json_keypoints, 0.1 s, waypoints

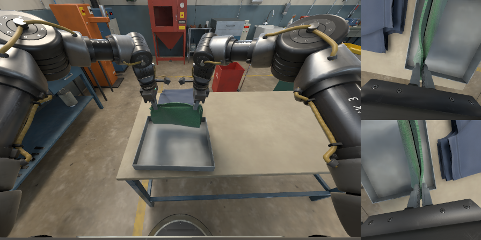R 626 -78 1008, 8 8 -99, 100 -1 8, 7. L 627 129 1009, 8 -9 -99, -100 1 -8, 7. Base. Head 0 45. Camera 132 0 1404, 71 0 -71, 0 -100 0
{"right": {"points": [615.8, -88.1, 1127.7, 612.1, -77.8, 1007.4, 639.0, -78.1, 1009.6]}, "left": {"points": [618.2, 139.5, 1128.1, 614.2, 129.0, 1007.9, 640.8, 128.6, 1010.0]}, "base": [0.0, 0.0, 0.000], "head": [-0.001, 0.785]}

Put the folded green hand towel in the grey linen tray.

{"right": {"points": [626.3, -87.8, 1122.1, 626.3, -77.6, 1001.9, 650.8, -78.0, 1004.4]}, "left": {"points": [629.6, 140.1, 1122.1, 628.5, 129.5, 1001.9, 652.7, 129.1, 1004.2]}, "base": [0.0, 0.0, -0.001]}
